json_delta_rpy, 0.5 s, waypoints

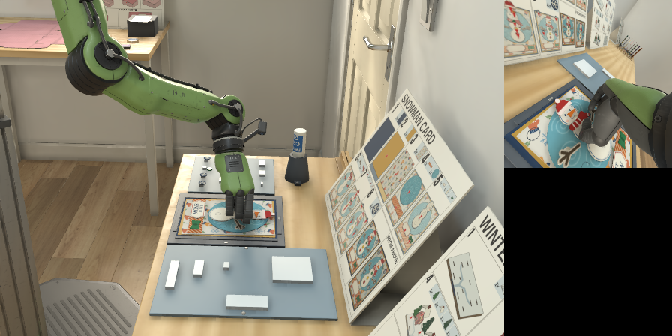R 249 -529 11, -2 -5 -100, -45 -89 5, 10, tips 17 28 106, 18 65 108, 6 43 74, -10 40 66. Base. Camera -396 -1329 645, 57 69 -45, 77 -63 2

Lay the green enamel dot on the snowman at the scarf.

{"arm": {"position": {"x": -0.6, "y": 5.6, "z": 12.0}, "rotation": {"roll": -0.7, "pitch": -0.8, "yaw": 0.6}, "thumb": {"thumb_x": 0.0, "thumb_y": -0.3, "thumb_z": -0.1}, "index": {"index_x": 0.0, "index_y": 0.0, "index_z": -0.1}, "middle": {"middle_x": 0.0, "middle_y": 0.0, "middle_z": 0.2}, "ring": {"ring_x": 0.0, "ring_y": 0.0, "ring_z": -0.8}}}
